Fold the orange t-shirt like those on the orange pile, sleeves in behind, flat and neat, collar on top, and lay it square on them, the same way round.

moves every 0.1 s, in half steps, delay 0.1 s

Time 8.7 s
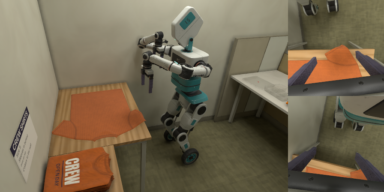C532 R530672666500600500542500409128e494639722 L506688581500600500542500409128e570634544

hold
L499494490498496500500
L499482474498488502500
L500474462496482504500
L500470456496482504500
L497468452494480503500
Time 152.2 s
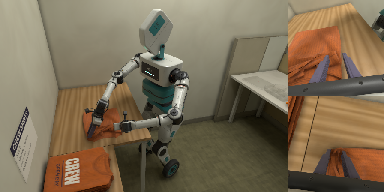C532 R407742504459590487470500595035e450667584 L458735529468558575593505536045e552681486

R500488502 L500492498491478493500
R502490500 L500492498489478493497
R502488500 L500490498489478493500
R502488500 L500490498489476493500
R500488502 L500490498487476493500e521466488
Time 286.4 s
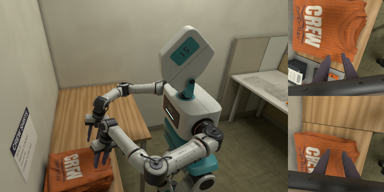C532 R428710458474596492592528529039e467664533 L447713416475597494569522568036e515654366

L504506502504472500500
L504504502504472500496
L504506502506472497500
L504506502506470497500
L504506502506470499500
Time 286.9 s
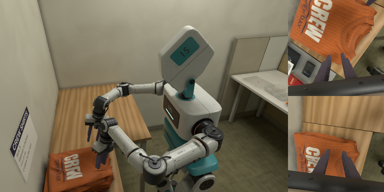C532 R428710458474596492592528529039e467664533 L448714417478597492548518586032e514655367

L502504504506472499500
L504504504504472500500
L504504504504472500497
L504506502506472499500
L504506502506472497496
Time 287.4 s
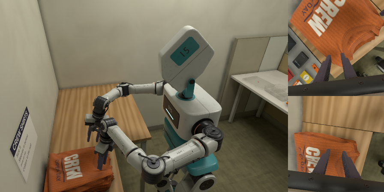C532 R428710458474596492592528529039e467664533 L450716417481598491523513597032e514657369

L504506502504472498500
L502504504504474500500
L504504504504474500500
L504504502504474500500
L502504502504476500500
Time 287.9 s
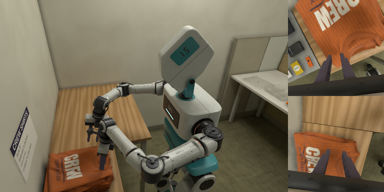C532 R428710458474596492592528529039e467664533 L451717418485598491497508600028e513658370

L502504504504478500497
L504504504504478500500
L504504502504480500500
L502504502504482500500
L502504502504482498500
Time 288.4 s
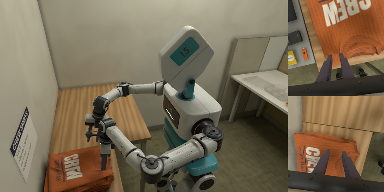C532 R428710458474596492592528529039e467664533 L452718419487599492476505597025e513659371

hold
hold
hold
R496500496502494502500 L502496498500500504504
R489502493507486505500 L504492496501500508510
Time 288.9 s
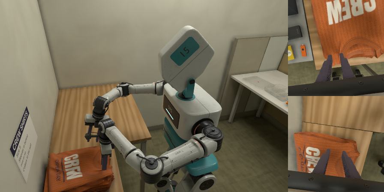C532 R428711458474596492591528530039e467664533 L452718419488599492470504595025e513659370

R487502489507482507500 L505488493501500510500
R485502487507482505500 L505488493501500510516
R483504488509480505500 L505488493499500510500
R483504488509478507497 L505488493499500510507
R483502488509478509500 L505488493501498512500
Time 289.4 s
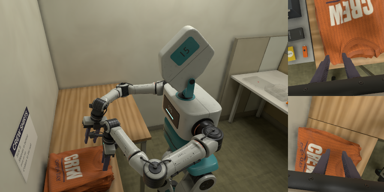C532 R424711455470595494583529548039e466663529 L453715417478597493470500595048e516659365

R483502488509478509500 L507486493501498512507
R482504486509476507500 L507486493501500512500
R480504484509476507497 L505486491499500512508
R478502484509476509500 L507486491499500512500
R479502486511474511500 L507484491501500512507
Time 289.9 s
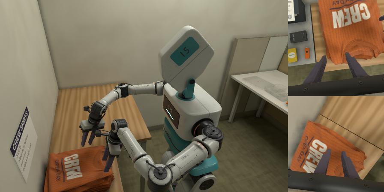C532 R418712451464593495567530567035e466662525 L455711415467594493469496595063e521658359

R480504484511474509500 L507484491501500512500
R480504482511474509500 L507484491499500514508
R480504484511474509500 L507484491499500514500e520492478
R480504484509474509497e499490490 L505484491501498514507
R478504482509474509500 L503484492501498514500
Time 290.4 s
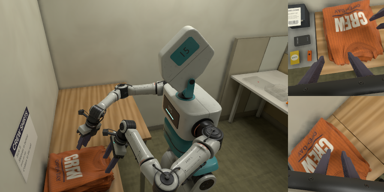C532 R413713447457590495545527585035e466660521 L457707413455589493470492595085e526657353

R478502482511472509496 L505486491499498512507
R480504484511472509500 L507488491499498512500
R478502484509474509500 L505486491501498514508
R480504484509474509500 L505484491501498514500
R480504482511474509500 L505484491499498512506
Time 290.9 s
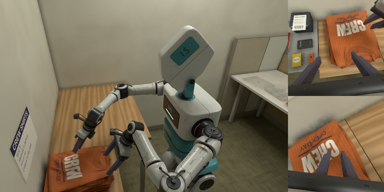C532 R407714442452587491520520596031e466659518 L458703410443582493469487594100e531657349

R480502482511476509500 L505486491499498512500
R480502484509476509497 L505486493501498512507
R482502486509476509500 L505486493501498512500
R482504486509478507500 L505486493499500512505
R482504484509478507500 L505488493499498512500
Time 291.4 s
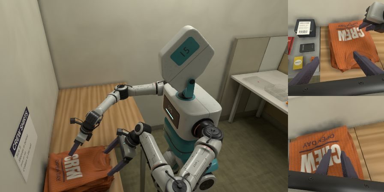C532 R402715437447584488495511599031e466659515 L460698408434575492469483594118e535658346

R484502485509478507496 L505488491501498510506
R485502487507480507500 L503488494501500510500
R485502487507482507500 L503488494501498510504
R487504487507482505500 L503490494499498510500
R489502489507484505500 L503490494499498508500
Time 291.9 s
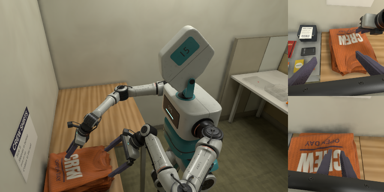C532 R397716433444582484475502597027e467659512 L461695407427568491470480593128e539658343

R495502494504490504500
hold
R498500500 L500500500
hold
hold
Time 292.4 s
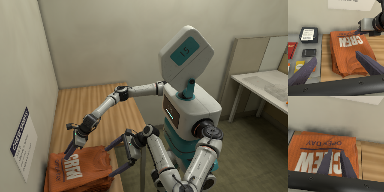C532 R396716432444581482469499595027e467659512 L462694406425566490470479593128e539659343

R502506500
R500512500
R500516502
R500518502
R500520502
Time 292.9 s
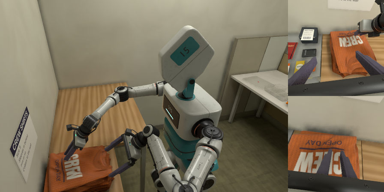C532 R396719432444581482470499595027e467661512 L462694406425566490470479593128e539659343

R500520500
R500518500
R500518500
R498520500
R500518500
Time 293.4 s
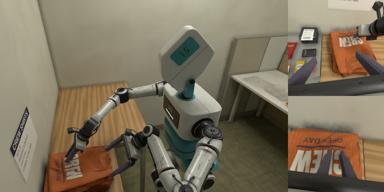C532 R396724433444581482470500595027e467663511 L462694406425566490470479593128e539659343

R500516502
R500514502
hold
hold
hold
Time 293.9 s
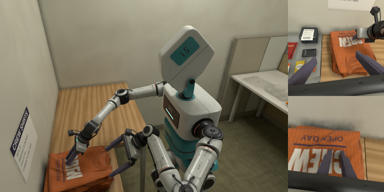C532 R396728433444581482470500595027e467665511 L462694406425566490470479593128e539659343

hold
R500504500
hold
R500506500
R500506500
R500506500
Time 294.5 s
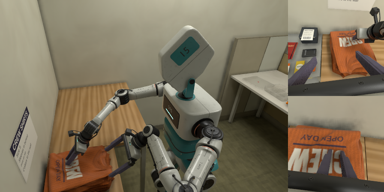C532 R396729433444581482470500595027e468665511 L462694406425566490470479593128e539659343

R500506500
hold
hold
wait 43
R498502504500500500508
R497502508502500500517
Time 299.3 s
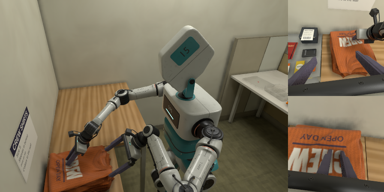C532 R396729433444581482470500595027e468665512 L462694406425566490470479593128e539659343

R495502511
R495500511500500500526
R497500510
R497500506500500500510
R497500508
